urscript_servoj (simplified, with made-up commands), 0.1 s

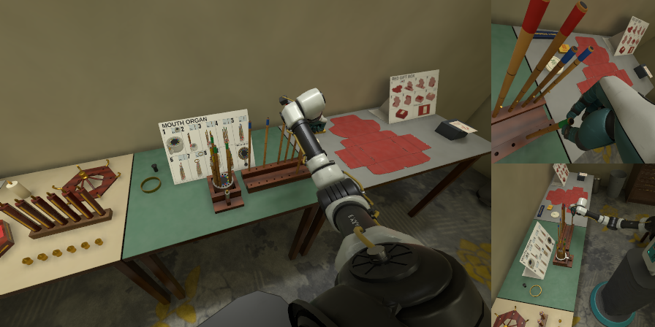R joints 34 40 73 5 -87 50, 496 -614 269, 0 0 -100, 40 -92 0, 1, tips 15 34 124, 16 57 126, 7 43 74, -10 40 66, -21 39 59. Torso joints 456. Base. Head -32 44. Camera 61 -49 762, 61 -38 -70, -53 -85 0
servoj([0.5964, 0.6951, 1.2734, 0.0808, -1.5248, 0.8784])
rq_move(253)
set_thumb([0.015, 0.034, 0.124])
set_index([0.016, 0.057, 0.126])
set_middle([0.007, 0.043, 0.074])
set_ring([-0.010, 0.040, 0.066])
set_little([-0.021, 0.039, 0.059])
set_torso([0.456])
set_base([0.000, 0.000, 0.0000])
set_head([-0.5577, 0.7695])

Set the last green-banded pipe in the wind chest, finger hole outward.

servoj([0.6048, 0.7010, 1.2837, 0.0851, -1.5425, 0.8727])
rq_move(255)
set_thumb([0.016, 0.044, 0.122])
set_index([0.018, 0.048, 0.122])
set_middle([0.007, 0.043, 0.072])
set_ring([-0.010, 0.040, 0.064])
set_little([-0.021, 0.039, 0.057])
